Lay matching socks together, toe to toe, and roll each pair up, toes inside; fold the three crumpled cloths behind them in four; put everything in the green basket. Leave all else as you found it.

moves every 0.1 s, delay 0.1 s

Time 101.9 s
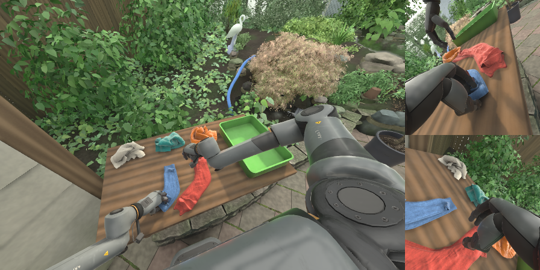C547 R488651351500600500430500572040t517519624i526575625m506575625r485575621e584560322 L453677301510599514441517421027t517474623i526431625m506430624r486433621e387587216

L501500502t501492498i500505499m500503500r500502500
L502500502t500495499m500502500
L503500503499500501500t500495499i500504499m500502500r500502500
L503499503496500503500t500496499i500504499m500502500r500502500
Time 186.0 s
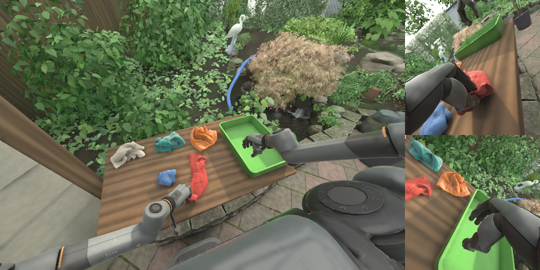C547 R565638357500600500467500594045t516516624i526577625m506578625r485578621e618530285 L485670308514596522446527420004t516466624i524446626m506446626r487452621e395594237

L492507488
L492507489499500501500
L493506490498500501500
L494505490497500501500
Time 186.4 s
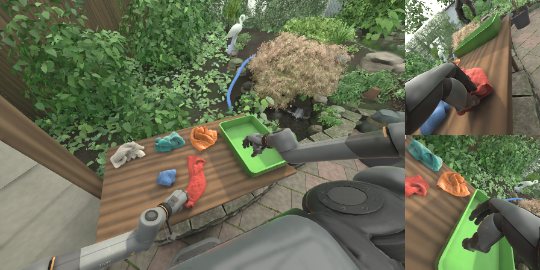C547 R565638357500600500467500594045t516516624i526577625m506578625r485578621e618530285 L482673303514597521446525420004t516466624i524447626m506446626r487452621e393594233

L494505491497500502500
L494504492497500503500
L494504492497500503500
L495504492496500502500
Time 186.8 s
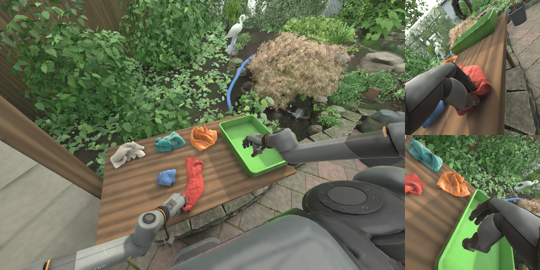C547 R565638357500600500467500594045t516516624i526577625m506578625r485578621e618530285 L479675299511598517445520419004t516466624i524447626m506446626r487452621e391592232

L495504493496500502500
L496504494497500502500
L497503495
L498503497499500501500
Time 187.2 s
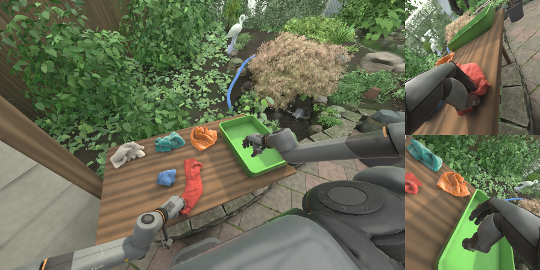C547 R565638357500600500467500594045t516516624i526577625m506578625r485578621e618530285 L477676296508599513445515418004t516466624i524447626m506446626r487452621e390590234

hold
hold
L499502499
L499503498t502484496i499509497m500504498r500499500
L498503498t501494498i500500499m500498499r499492500
